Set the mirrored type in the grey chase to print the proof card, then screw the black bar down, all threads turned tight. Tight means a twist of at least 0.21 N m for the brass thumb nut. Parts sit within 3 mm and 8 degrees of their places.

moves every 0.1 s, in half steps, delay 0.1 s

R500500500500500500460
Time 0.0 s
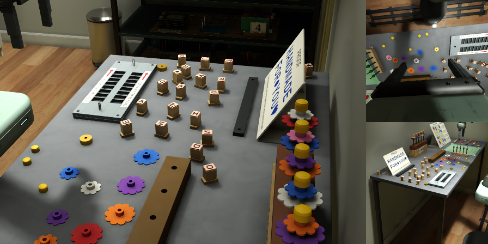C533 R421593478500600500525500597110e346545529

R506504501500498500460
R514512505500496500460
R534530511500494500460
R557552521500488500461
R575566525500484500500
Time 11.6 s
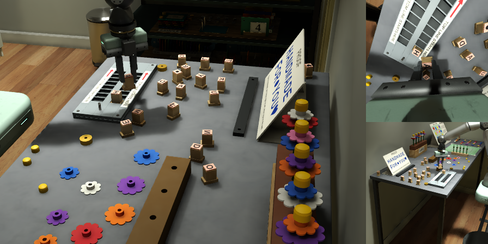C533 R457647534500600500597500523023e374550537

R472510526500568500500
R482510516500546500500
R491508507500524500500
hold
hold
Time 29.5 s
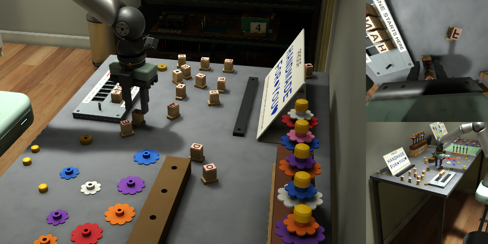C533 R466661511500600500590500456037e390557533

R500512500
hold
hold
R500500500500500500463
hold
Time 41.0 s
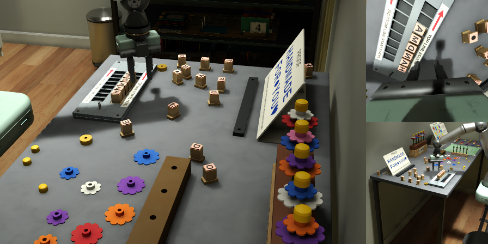C533 R468654541500600500590500543037e387556538

R556500386500394500500
R557500385499392498500
R557500385499392498500
R556500386500392500500
R557502387500392500500
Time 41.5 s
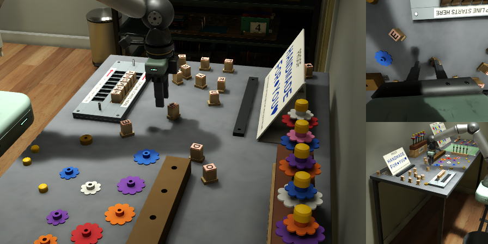C533 R486654506500600500500500600037e402567517

R556502386500394500500
R554504390499398498500
R550508398500404497500
R540512418499422498500
R529514442499446498500
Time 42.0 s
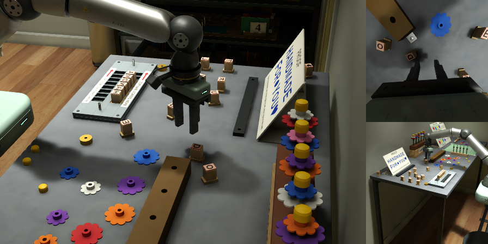C533 R500655477500600500419499558037e414587499

R517512469500468500500
R509506488500486500500
R503502498499496498500
R500500500
hold
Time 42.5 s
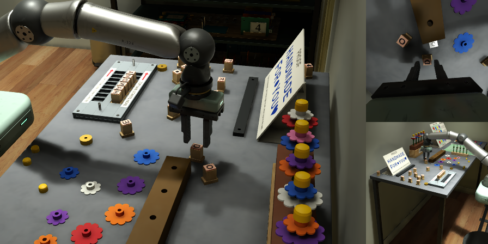C533 R503657471500600500408500540037e417592496

hold
hold
R500520500500502500500
R500536500
R500528500500502500500
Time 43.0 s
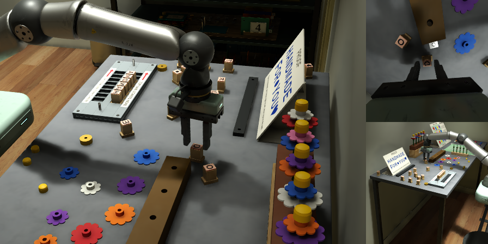C533 R503661471500600500409500541037e417592496

R500510500500502500463
R500502500
hold
hold
R500498500
R500484500
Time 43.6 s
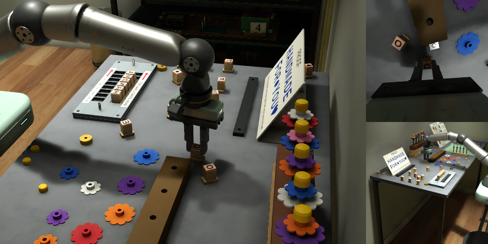C533 R503662471500600500409500542023e417593496

R498466501
R496452511500508500500
R490444526500522500500
R476450557500548500500
R461462583500572500500
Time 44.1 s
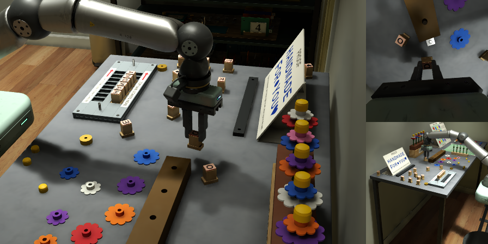C533 R502653473500600500413500549023e415588498

R455476598500584500500
R452488605501590502500
R451496606501594502500
R451500606501594502500
R452500608501594502500
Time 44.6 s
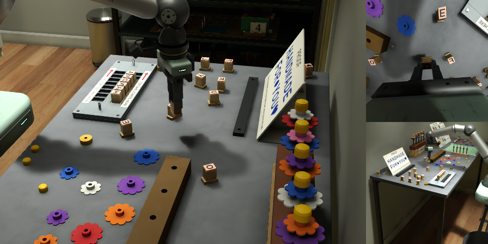C533 R489647503500600500482500598023e400565518

R454500607500594500500
R452500605500592500500
R451498606501592502500
R452500605501594502500
R452500608500594500500
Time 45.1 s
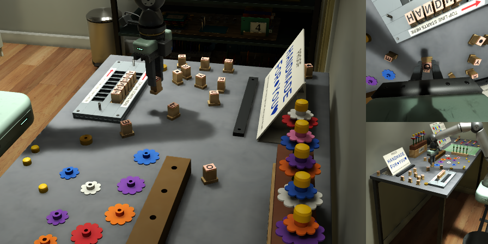C533 R475647532500600500565500576023e389557534

R452500608500594500500
R452500605501592502500
R456504597501586502500
R462508588500576500500
R472510565500558500500
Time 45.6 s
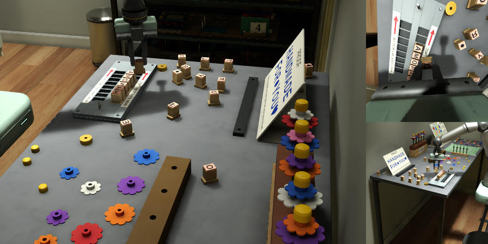C533 R464647558500600500600500508023e382554543

R482510542500538500500
R492508519500520500500
R496504508
R498502501502502499500
R500500500
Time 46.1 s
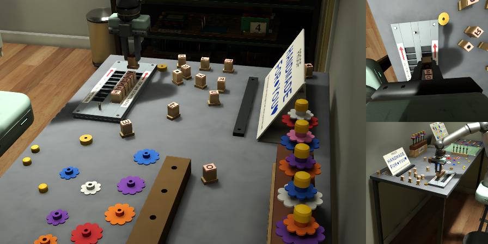C533 R459650569500600500597500476023e379553547

R502500499500500500500
hold
R500500500
hold
R500502500
R500516500
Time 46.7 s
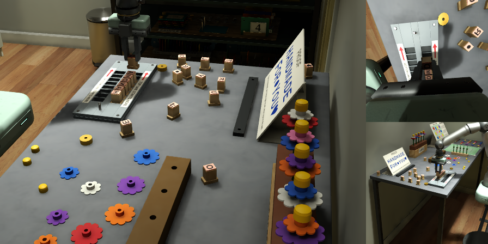C533 R459650569500600500597500476023e379553547

R500532500
R500538500
R500534500
R500528500
R500520500
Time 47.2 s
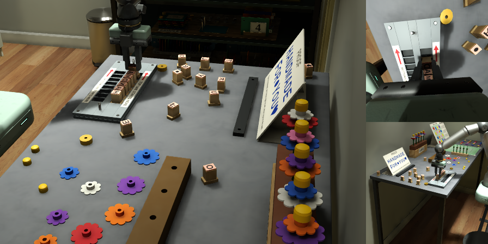C533 R459659569500600500597500476023e383555549

R500512500
R500506500
R500504500
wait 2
R500504500500500500514
hold
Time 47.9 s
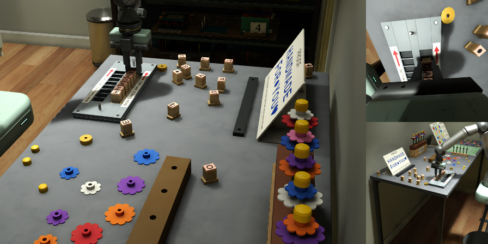C533 R459660569500600500597500476023e384556549

hold
hold
R500490500
R500478500
R499472493500498500500
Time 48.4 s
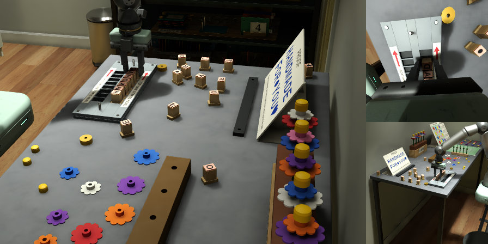C533 R459659569500600500597500476037e383555548

R501476482500496500500
R501484456500488500500
R500490422500478500500
R502492395500472500500
R502496385500468500500
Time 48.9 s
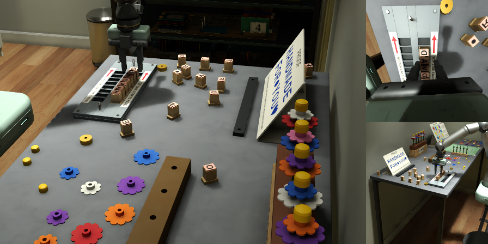C533 R459654556500600500599500488037e380553542

R502498382500466500500
R501500380500466500500
R501500380500466500500
R501500380498466501500
R502504385498468501500
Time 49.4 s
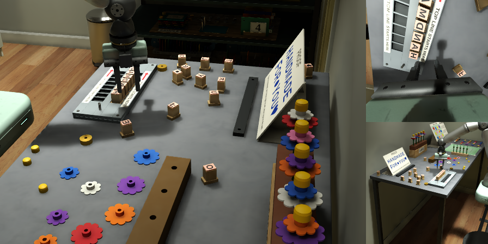C533 R460654523500600501598500520037e381553531

R504508394500472500500
R503512412499476498500
R501514439499482498500
R500512467500490500500
R500508487
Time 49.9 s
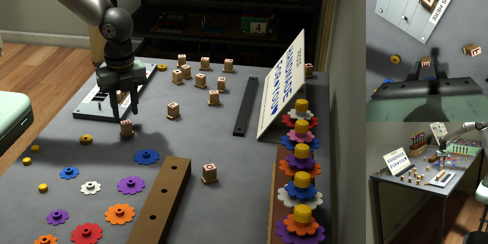C533 R460656499500600500591500541037e385555524

R500502497
R500500500
hold
hold
R500520500500498500500
R499536498
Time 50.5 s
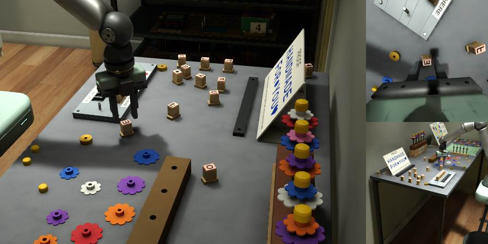C533 R460658498500600500591500542037e386555524

R502528499
R500510500
hold
hold
R500500500500500500463
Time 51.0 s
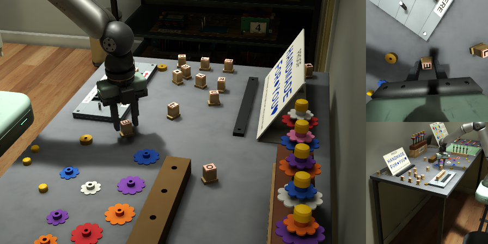C533 R460663498500600500590500543037e387556524

hold
hold
hold
R500498500
R500482500
R500466503
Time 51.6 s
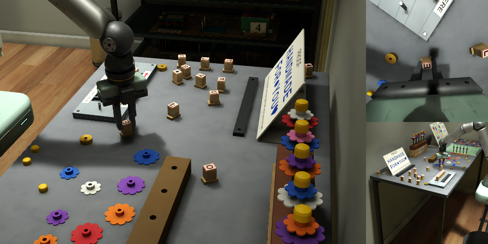C533 R460662498500600500590500543023e387556524

R499452511500504500500
R500446526498508501500
R500450556498514501500
R502462587500520500500
R501478603500526500500
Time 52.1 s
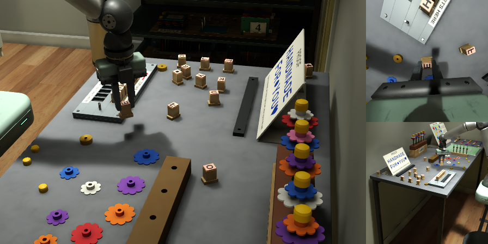C533 R460649507500600500594500535023e380552529

R501490606500528500500
R501498608500528500500
R500498611502528499500
R502500610502528499500
R502500610501528502500
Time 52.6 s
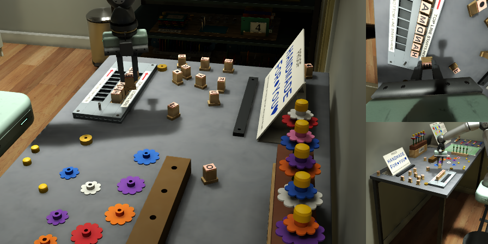C533 R460647537500600500600500509023e377551537

R502500610501528502500
R501502608500528500500
R499506600500526500500
R501508590502524499500
R501510567502518499500
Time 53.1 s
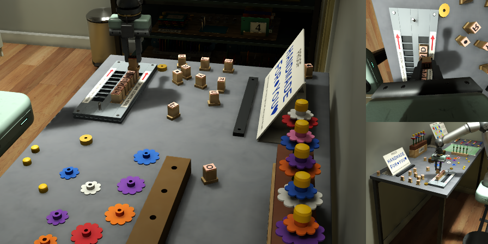C533 R460648567500600500599500483023e380554546

R500510543500512500500
R500506520
R499504506
hold
hold
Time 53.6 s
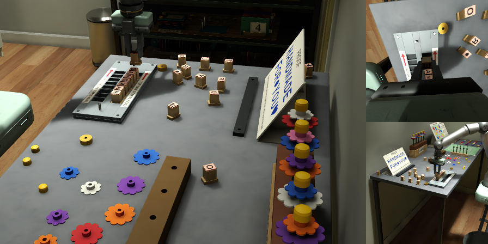C533 R460650575500600500597500476023e382555549

R500500500
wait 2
R500516500
R500534500
R500538500
R500534500
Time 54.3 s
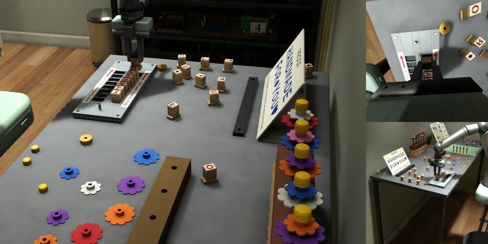C533 R460655575500600500597500476023e384556550

R500528500
R500522500
R500512500
R500506500
hold
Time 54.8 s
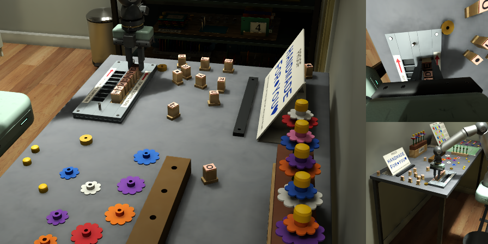C533 R460660575500600500597500476023e385557551

hold
R500502500500500500514
hold
hold
hold
R500492500
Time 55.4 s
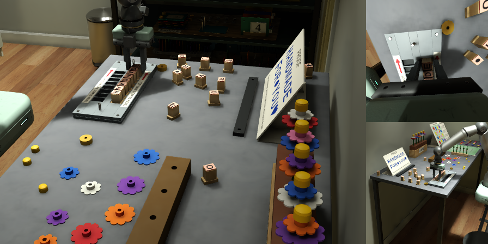C533 R460661575500600500597500476037e385557551

R500478500
R502472496500494500500
R504476492500484500500
R509486483500462500500
R517490467500432500500
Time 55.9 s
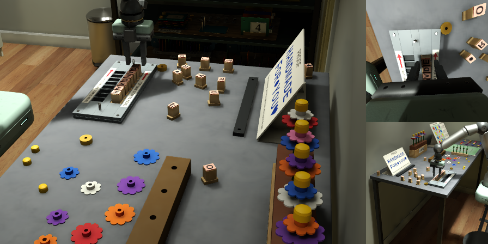C533 R461655573500600500600500491037e384556548

R523492457500410500500
R524496453500398500500
R525500450500394500500
R525500450500394500500
R525500450500394500500
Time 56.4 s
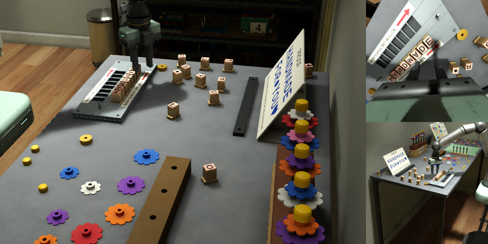C533 R468654560500600500566500575037e388557540

R525500450500394500500
R526500449500394500500
R526500452500394500500
R525500450499392498500
R525500450499394498500
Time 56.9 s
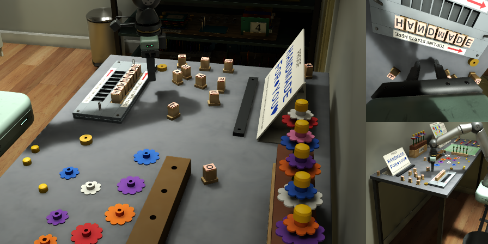C533 R475654546500600500471500596037e393559530

R525500450500394500500
R526500452500392500500
R525502450500392500500
R525500450500394500500
R525500450500394500500
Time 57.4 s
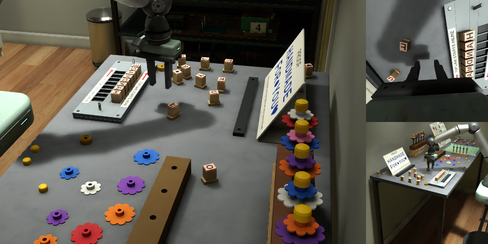C533 R482654532500600500403500525037e398564519

R525500450499394498500
R524504453499398498500
R523508457500406500500
R519512465500424500500e515526458
R513514475500446500500
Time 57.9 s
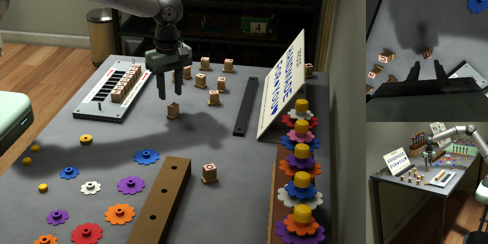C533 R488655520500600500420500439037e403571507

R506512485500468500500
R504508495500486500500
hold
hold
hold
hold
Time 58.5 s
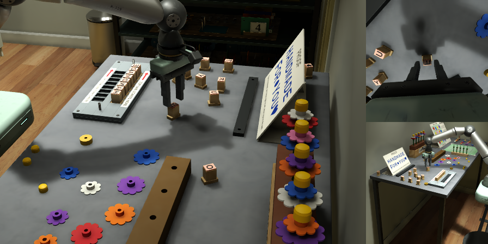C533 R489657518500600500431500428037e404573504

R500520500
R500538500
R500530500
R500510500500500500463
hold
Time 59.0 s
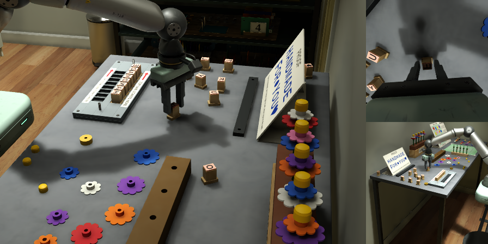C533 R489663518499600500430500428035e405574504

hold
hold
R500496500
R500484500
R500466500500502500500
R494452502500510500500
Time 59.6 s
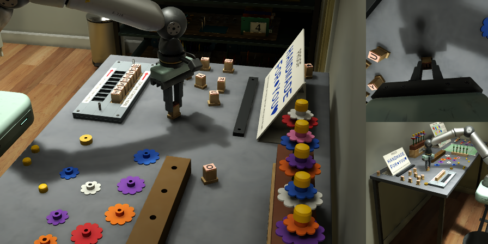C533 R490660518500600500430500428023e404573504

R488446504500524500500
R476450508500554500500
R464462513500582500500
R457476516500596500500
R454490516500604500500
